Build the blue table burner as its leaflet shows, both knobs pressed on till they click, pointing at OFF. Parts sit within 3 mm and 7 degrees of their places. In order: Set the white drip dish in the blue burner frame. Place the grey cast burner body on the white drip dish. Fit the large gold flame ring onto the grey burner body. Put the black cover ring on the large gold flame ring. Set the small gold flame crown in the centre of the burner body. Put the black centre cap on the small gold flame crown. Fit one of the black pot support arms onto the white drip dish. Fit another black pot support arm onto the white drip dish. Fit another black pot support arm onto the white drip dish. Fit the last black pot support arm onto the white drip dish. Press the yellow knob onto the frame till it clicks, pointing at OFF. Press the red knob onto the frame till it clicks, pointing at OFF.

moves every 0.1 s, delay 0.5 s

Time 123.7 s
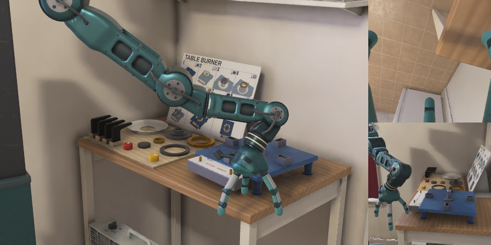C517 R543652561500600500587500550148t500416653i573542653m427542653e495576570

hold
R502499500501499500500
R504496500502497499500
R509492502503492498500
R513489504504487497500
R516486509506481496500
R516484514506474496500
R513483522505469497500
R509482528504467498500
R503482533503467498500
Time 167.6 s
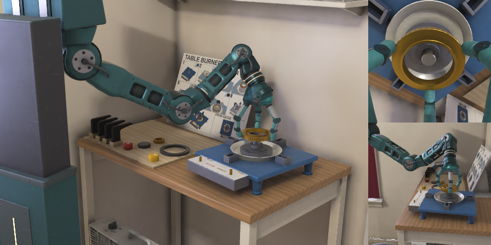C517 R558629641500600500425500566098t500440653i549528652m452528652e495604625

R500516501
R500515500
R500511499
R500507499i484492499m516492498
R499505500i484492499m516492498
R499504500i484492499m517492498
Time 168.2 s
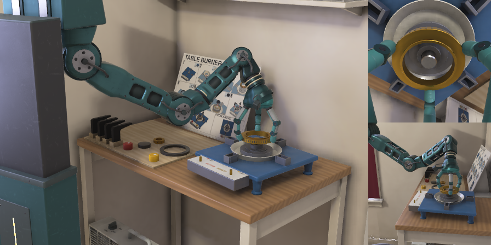C517 R558632641500600500424500566098t500440653i549528652m452528652e494606624

R499503500i484492499m516492498
Ri484492499m516492498
R500500500i484492499m516492498
Ri484492499m516492498
Ri484492499m516492498
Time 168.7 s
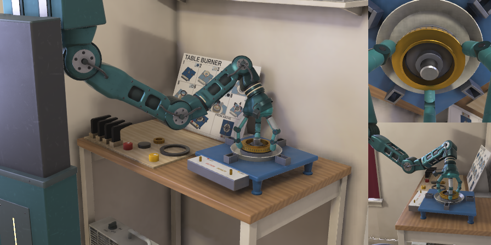C517 R559638641500600500425500566098t500440653i549528652m452528652e493608624

R500501500t500505500i488494500m512494499
Rt500502500i496498500m504498500
Rt500499500i501500500m499500500
Rt500498500m499501500
Rt500498500i501501500m499501500
Rt500497500i502501500m498501500
Rt500495500i505503500m494504500
Rt500495500i506504500m493504500
Rt500497500
hold
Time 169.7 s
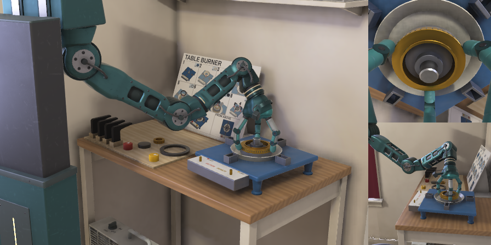C517 R558639641500600500424500566102t500439653i551529652m450529652e493609623

hold
hold
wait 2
R500498500
R500494500e500495500
R500488500e500489500
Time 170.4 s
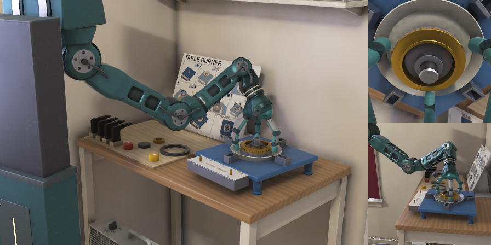C517 R558639641500600500424500566116t500433653i558533652m443533652e493609623

R500483500e500483500
R499478500e500480500
R499475500e501478500
R500476500e501478500
R500479500e500479500
R500480500e500479500
R500479500e500479500
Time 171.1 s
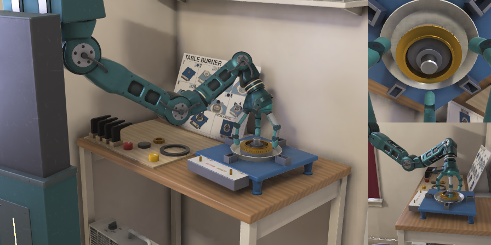C517 R558634641500600500424500566116t500433653i558533652m443533652e493605624

R500480500e500480500
R500479500e500480500
R500480500e500480500
R500481500e499480499
R500479500e499479499
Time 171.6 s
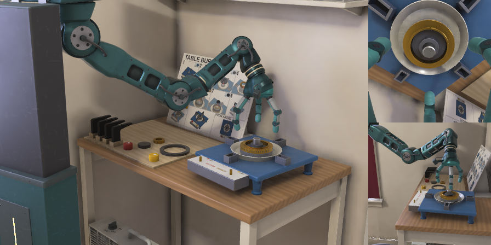C517 R558622641500600500424500566116t500433653i558533652m443533652e493593624

R500478500e500479500
R500479500e500480500
R500481500e499481500
R500481500e499480500
R500480500e499480500
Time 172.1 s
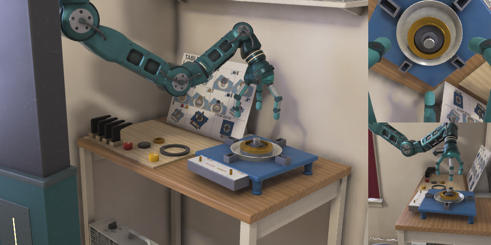C517 R558610641500600500424500566116t500433653i558533652m443533652e493580624

R499479500e500480500
R500482500e499481499
R500488500e498484499
R500495500
hold
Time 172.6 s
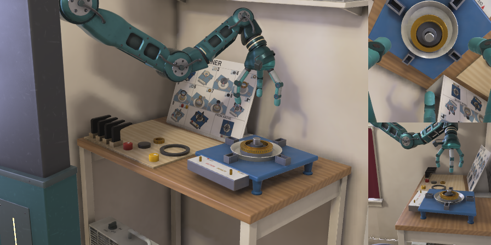C517 R559599641500600500424500566116t500433653i558533652m443533652e493570624

hold
hold
hold
R497501502500499500500m499501500
R493505505500497500500t500494499i505503500m494503500
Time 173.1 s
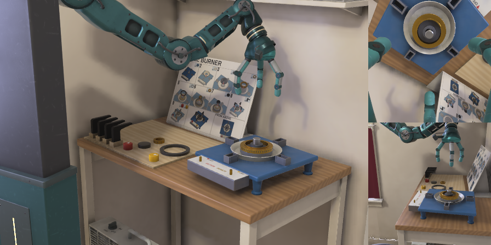C517 R558594641500600500424500566116t500433653i558533652m443533652e493564623

R486512509500494500500
R479518514500492501500
R471525519500488501500t500499500
R465530524500485501500
R460534526500483501500
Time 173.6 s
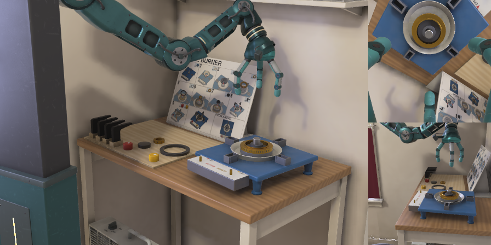C517 R557595642500600500423500564119t500432653i559534652m441534652e492565624

R458535527500482501500
R456536527500482500500
R456535528501482500500
R456535528501481500500
R457535527501481500500
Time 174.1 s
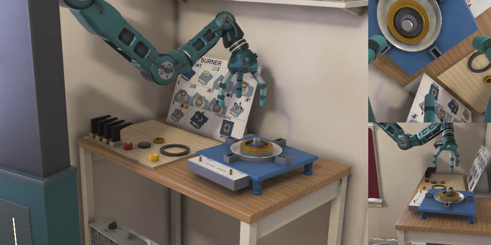C517 R542608652499600499411499545127t500428652i562536652m438536652e478577625

R456536527500481500500
R456535527500482500500
R458533525501483500500
R460531523501484500500
R467525520501486500500
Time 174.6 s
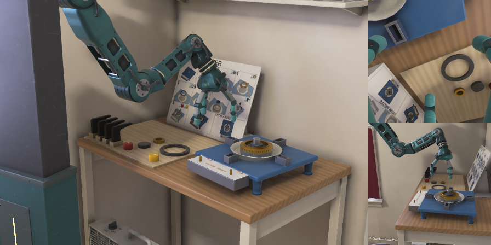C517 R519627666499600499401499513127t500428652i562536652m438536652e460589622

R474520515501489500500
R482513510501492500500
R489508506501495500500
R496503503
hold
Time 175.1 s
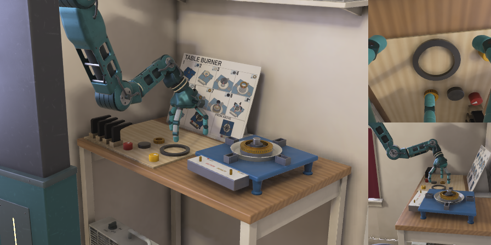C517 R499642678500600499401500485127t500428652i562536652m438536652e449593620

R500500500
hold
R500500500
R500502500
R500506499
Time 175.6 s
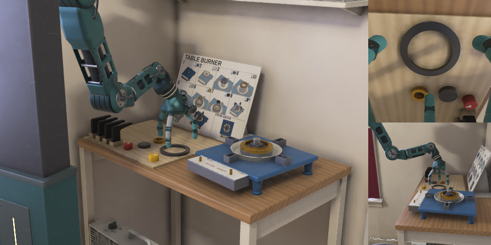C517 R493648682500600500403500475127t500428652i562536652m438536652e446595619

R499513499
R499518499500499500500
R499518500
R500515500
R500510500
R500507500
hold
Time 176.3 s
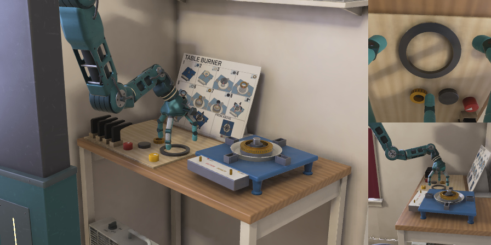C517 R492650682500600500403500475127t500428652i562536652m438536652e445595619

hold
Rt500504500i497498500m503498500
Rt500510500i492495500m508496500
Rt500512500i489493500m511494500
Rt500509500i488493500m511493500
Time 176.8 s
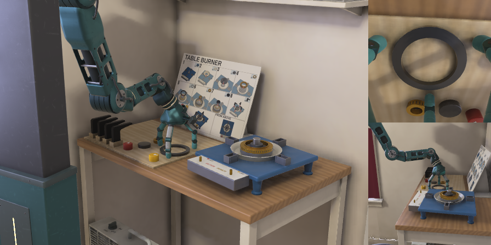C517 R492657682500600500403500474128t500428652i563536652m438536652e445595619

Rt500505500i489493500m511493500
Rt500494501i497498501m503498501
Rt500499501i492495501m506496501
Rt500505501i486492501m513493501
Rt500508500i485491500m513492500
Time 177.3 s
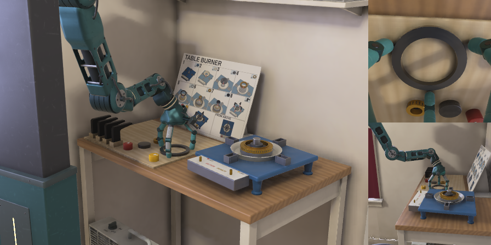C517 R492657682500600500403500474108t500439652i554531652m446531652e445595619

Rt500512499i481489498m518490498
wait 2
R501501500i482490499m517490499
R501497500
R501491499
R503481498500501499500
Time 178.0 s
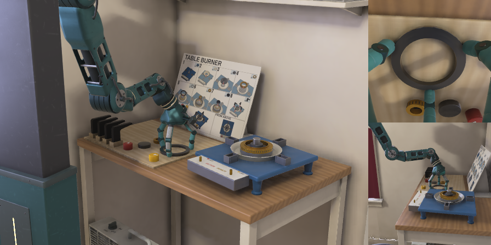C517 R492657682500600500403500474102t500439653i551529652m450529652e445595619

R507473495500502499500
R517471489501505499500
R528473483500508499500
R538473478500510498500
R545472476500511497500
R549473473499512497500
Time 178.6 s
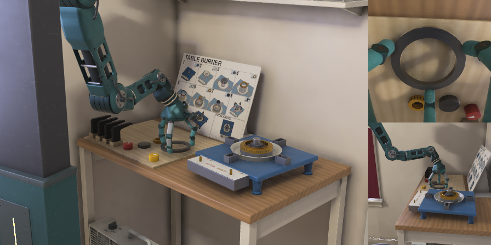C517 R494650681501600500403501475101t500439652i550529652m450529652e446595618

R550475472499513497500
R550479471499513498500
R549482469499513498500
R550484468499514499500
R550485468500514499500
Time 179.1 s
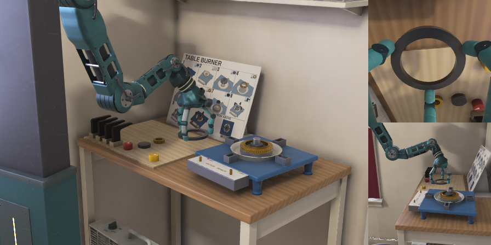C517 R511638671504600500401504491101t500439652i550529652m450529652e451594617

R549489469500513500500
R545494470500512501500
R536500474501511502500
R527505479502509503500
R517506486502506502500
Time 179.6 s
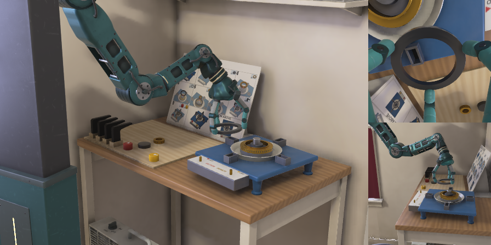C517 R540627653506600498402506518101t500439652i550529652m450529652e468587619

R510504492501504501500
R503502497
hold
hold
R500499500
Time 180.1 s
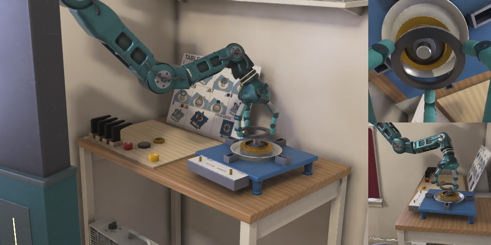C517 R557628641501600500406501535101t500439652i550529652m450529652e482578617

R500500500
R500504501
R499508501
R499511501
R499513501
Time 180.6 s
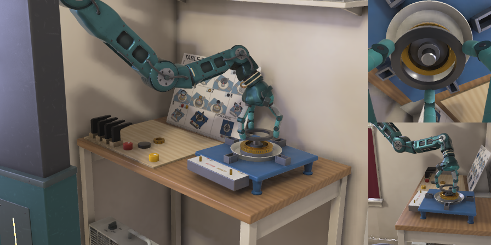C517 R558628640501600500407501536101t500439652i550529652m450529652e483578617

R500511501
R500508500
R500505500
R500504499
hold
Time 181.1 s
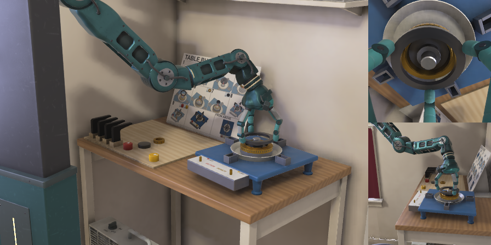C517 R558633641501600500407501536101t500439652i550529652m450529652e483578617

hold
hold
R500501500500500500500t500509500i487492499m512492499
Rt500503500i496497500m504497500
Rt500499500i501500500m499500500
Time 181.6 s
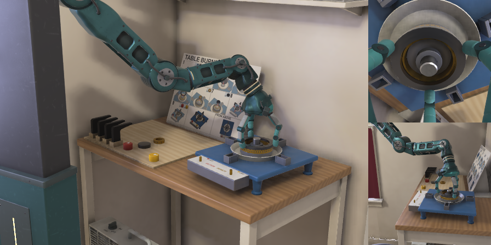C517 R558636641501600500407501536101t500439652i550529652m450529652e483578617

R499501500500500500500t500499500
Rt500498500i501501500m499501500
Rt500498500i502501500m498501500
R500500500t500495500i505503500m494503500
Rt500494500i507504500m493504500
Rt500497500
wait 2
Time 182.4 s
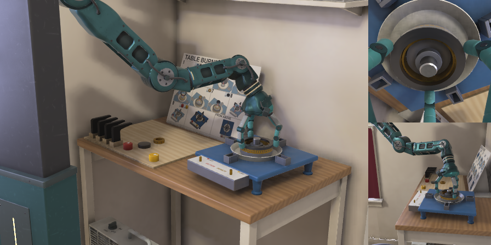C517 R558636641500600500407500536105t500436652i552530652m448530652e483578617

hold
hold
hold
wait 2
R500495500t500508500i495497500m505497500
R499489500t500513500i490494500m510494500
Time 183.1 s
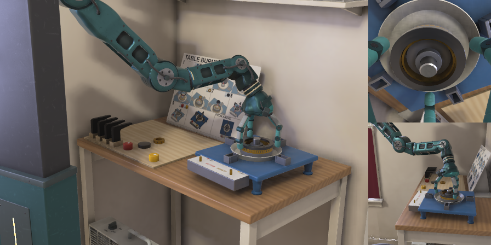C517 R558636641500600500407500536120t500432652i559534652m441534652e483578617

R498481501500499500500t500512500i489494500m511494500
R495476504500498500500t500507500i489494500m511494500
R489478511499495499500t500503500i489494500m511494500
R481485518498492499500t500503500i489494500m511494500
R471495526498489499500t500505500i490494500m510494500
R463502533499487500500t500508500i491495500m505497500
R457509537499486500500t500512500i496498500m504498500
R454512539500486501500t500512500i497498500m504498500
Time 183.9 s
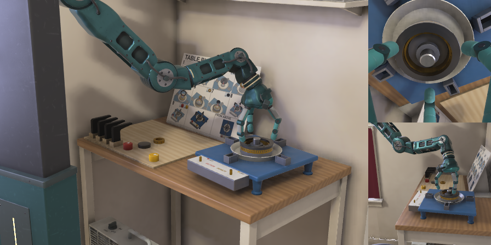C517 R557628642501600500406501534091t500445653i546527652m454527652e481579617

R452514539500486502500t500502499i496498499m505497499
R453515539500485502500t500504499i490494498m510494498
R453516538500485501500t500501500i499500500m501500500
R452516538500485501500t500507500i497498500m503498500
R452516538501486502500t500502500i505503501m496502501
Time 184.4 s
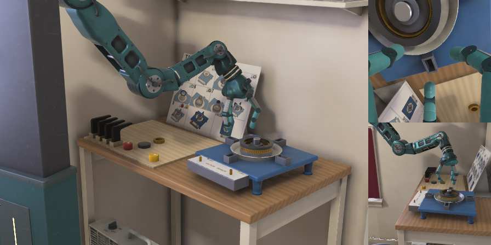C517 R542627656503600498401503516068t500454653i534520652m464521652e471584620

R452515538501486502500
R452515538501485501500
R453515538501485501500
R454515536501486501500
R456513534501487501500
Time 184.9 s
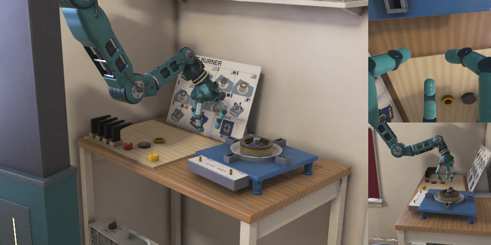C517 R514636678501600498401501486053t500463652i529517652m471517652e456589625

R462511528501489500500
R470508522502491500500
R480505515502494500500
R488503509501496501500
R495501504
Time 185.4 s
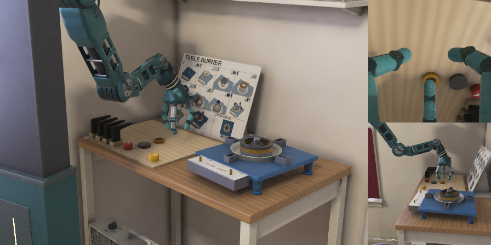C517 R489644697500600499408500461058t500462652i533519652m468519652e447589631

hold
hold
R500503499
R500508499
R500514500
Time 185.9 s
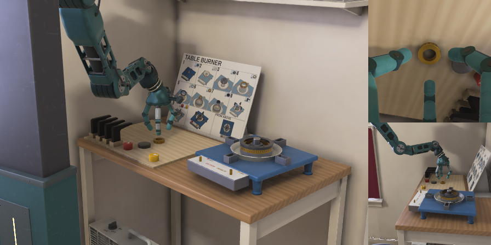C517 R477647706500600500413500450058t500462652i533519652m468519652e443588634

R501518500
R500517500
R500514500
R500510500
R500507500
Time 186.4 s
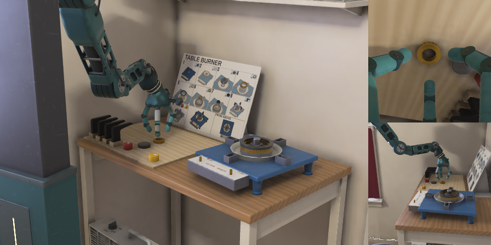C517 R477649706500600500413500450058t500462652i533519652m468519652e443588634

hold
R500501501
hold
Ri499500501
Rt500502500i498499500m502499500
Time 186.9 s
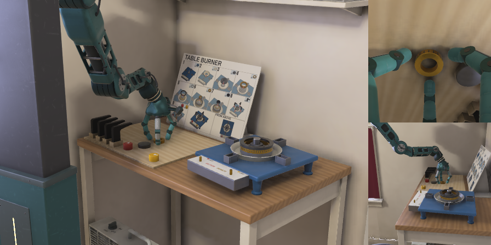C517 R477657706500600500413500450059t500462652i533519652m468519652e444587635

Rt500507500i493496500m507496500
Rt500511500i490494500m510494500
Rt500511500i490494500m510494500
R500501500t500511500i490494500m510494500
Rt500498500i491495500m504498500
Rt500502499i496498498m504498498
Rt500507497i491495495m509495495
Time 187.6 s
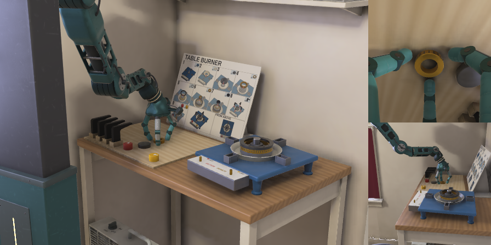C517 R477657706500600500413500450051t500467652i531518652m471516652e444587635

Rt500512495i488493493m514492492
Rt500511496m513492494
R500500500t500510496
R500496500
R501490499
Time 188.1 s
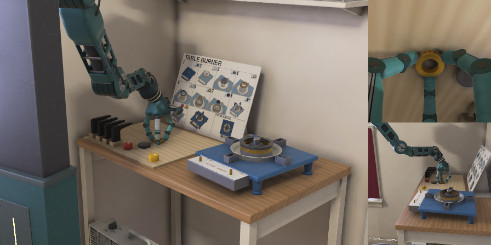C517 R477657706500600500413500450038t500472652i524514653m477513653e444587635

R503480498500501500500i488493495
R506474494500503500500
R515475486500505501500
R525480478500508501500
R536482472500511501500
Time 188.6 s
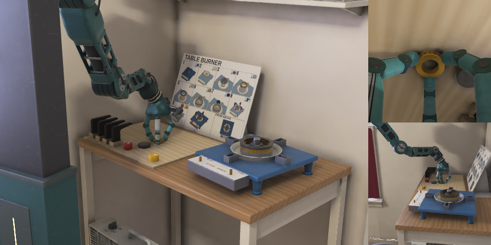C517 R477656706500600500413500450035t500474652i524514652m478513652e444587635

R543483468499513500500
R547483465499514500500
R548484465499514499500
R548485464499514499500
R548485464499515498500
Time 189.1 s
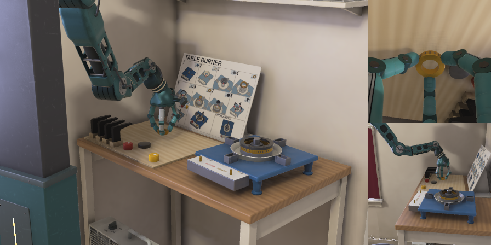C517 R485645700499600501409500458035t500474652i524514652m478513652e447590629

R548485464499515498500
R548485464499515498500
R548486464499514498500
R547485464500514498500
R547485463500514498500
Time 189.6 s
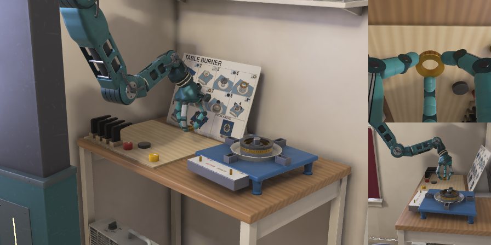C517 R510636681500600500402500482035t500474652i524514652m478513652e456590624

R546486463500514498500
R544489463500514499500
R540494465500514499500
R533500469500512500500
R523505474500509502500
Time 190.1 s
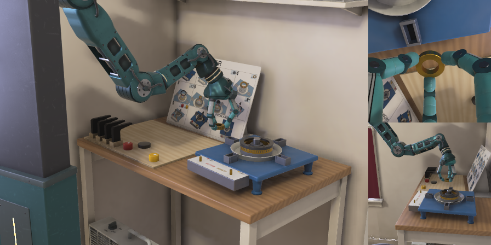C517 R535629662502600500400502509035t500474652i524514652m478513652e469585621

R514506482501506502500m512491494
R507505489501504501500m512491494
R502503495500502500500m512491494
Rm512491494
Rm512491494
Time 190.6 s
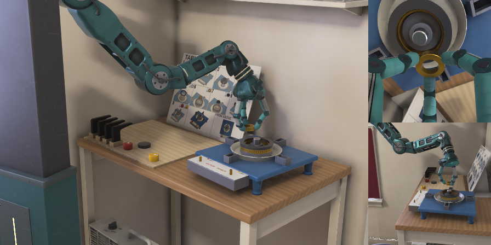C517 R555626644502600499405502532035t500474652i524514652m478513652e481579617

Rm512491494
Rm512491494
Rm512491494
R501500500m512491494
R501502501m512491494
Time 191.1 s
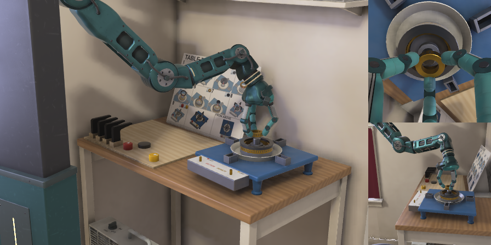C517 R558628640501600500407501537035t500474652i524514652m478513652e483578616

R502503501m512491494
R502505501m512491494
R502505501m512491494
R500505501m512491494
R500504500m512491494
R500505500m512491494
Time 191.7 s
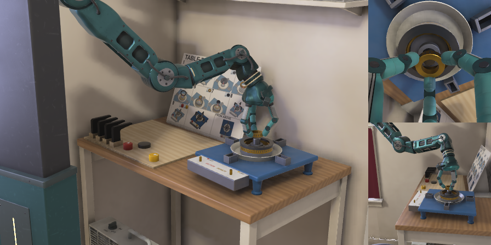C517 R558629640501600500407501537035t500474652i524514652m478513652e483577617

R500505500m512491494
R500505500m512491494
R500505500m512491494
R500505500m512491494
R500505500m512491494
